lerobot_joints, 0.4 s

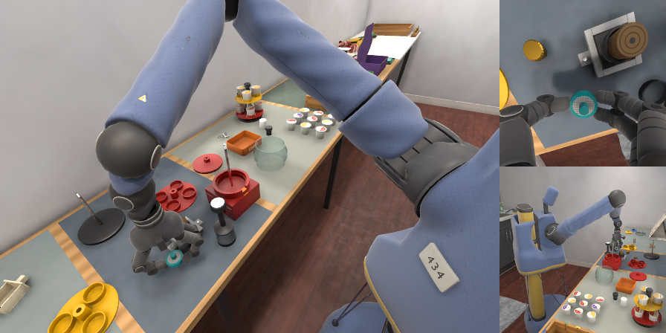R joints -44 141 44 123 -61 21 -35, 644 -260 40, -1 -1 -100, -94 -34 1, 35, tips 0 -30 158, 15 27 160, -15 27 160. Torso joints 465. Base. Camera 465 78 579, -9 -77 -63, -98 18 -8
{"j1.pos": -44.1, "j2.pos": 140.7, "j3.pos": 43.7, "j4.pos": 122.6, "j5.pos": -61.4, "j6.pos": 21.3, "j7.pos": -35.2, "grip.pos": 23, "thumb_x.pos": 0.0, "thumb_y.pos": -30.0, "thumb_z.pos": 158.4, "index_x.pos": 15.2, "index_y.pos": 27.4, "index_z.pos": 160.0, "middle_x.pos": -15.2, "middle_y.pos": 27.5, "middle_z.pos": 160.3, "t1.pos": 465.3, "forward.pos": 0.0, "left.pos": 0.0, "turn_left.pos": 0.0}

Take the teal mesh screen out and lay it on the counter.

{"j1.pos": -48.6, "j2.pos": 140.8, "j3.pos": 44.7, "j4.pos": 122.8, "j5.pos": -60.2, "j6.pos": 17.5, "j7.pos": -31.0, "grip.pos": 13, "thumb_x.pos": 0.0, "thumb_y.pos": -25.3, "thumb_z.pos": 157.0, "index_x.pos": 15.2, "index_y.pos": 23.6, "index_z.pos": 158.9, "middle_x.pos": -15.2, "middle_y.pos": 23.6, "middle_z.pos": 158.7, "t1.pos": 465.8, "forward.pos": 0.0, "left.pos": 0.0, "turn_left.pos": 0.0}
